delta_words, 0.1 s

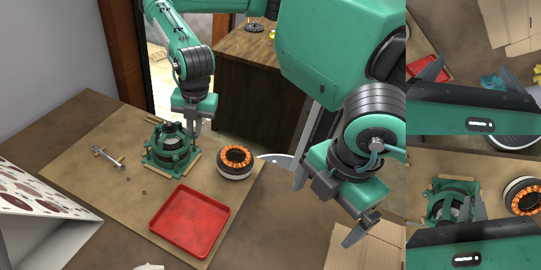R -12 529 566, 0 100 1, 97 0 -24, 9. L 216 431 262, 0 100 0, 46 0 -89, 110. Base. Camera 1446, 1 69 72, 100 -2 0

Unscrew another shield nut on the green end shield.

R right 1 near 2 ccw 29 close 1 L right 1 down 1 tipaway 0 B500500500
